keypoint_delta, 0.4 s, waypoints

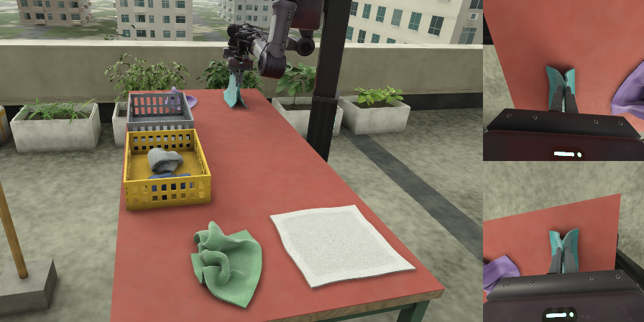R -21 477 1904, -3 100 -4, 99 3 15, 5. L 11 477 1687, -4 100 3, -99 -3 -14, 4. Base. Camera 1391, 2 47 88, 100 -5 0

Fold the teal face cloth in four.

R489475473496499504488499497 L454475470499498506490499499 B500500500
